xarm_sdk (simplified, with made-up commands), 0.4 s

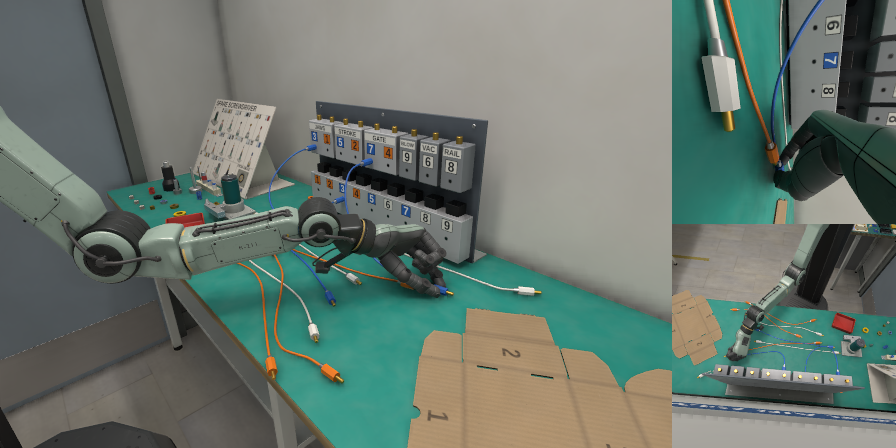R 860 -100 765, 54 -55 -64, 76 64 9, 0, tips 18 42 147, 21 71 149, 8 52 86, -13 48 76. Base. Camera 547 -690 1194, 19 89 -41, 97 -23 -5
arm.set_servo_cartesian([859.7, -99.7, 765.0, 171.6, 49.7, 123.7])
arm.set_gripper_position(0)
arm.move_thumb(17.8, 42.4, 147.2)
arm.move_index(21.5, 70.7, 149.2)
arm.move_middle(8.3, 52.3, 85.8)
arm.move_ring(-13.3, 48.5, 76.2)
base.move(0.0, 0.0, 0.0)

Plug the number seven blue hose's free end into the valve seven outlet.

arm.set_servo_cartesian([856.8, -95.4, 796.4, 173.3, 50.2, 129.5])
arm.move_thumb(20.5, 46.2, 146.4)
arm.move_index(22.5, 66.2, 148.2)
arm.move_middle(8.4, 52.3, 79.7)
arm.move_ring(-13.3, 49.5, 71.1)
base.move(0.3, 0.0, 0.0)
